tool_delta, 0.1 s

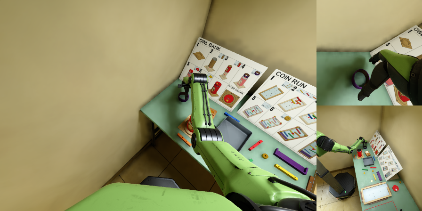R 169 644 546, 1 100 0, -2 0 100, 96, tips 15 -12 123, 24 106 124, 7 106 125, -10 40 66. Base. Camera 722, 0 83 56, 100 0 0

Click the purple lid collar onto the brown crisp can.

R501500512500500500499t500504501i500495501m500495500r500500500 B500500500
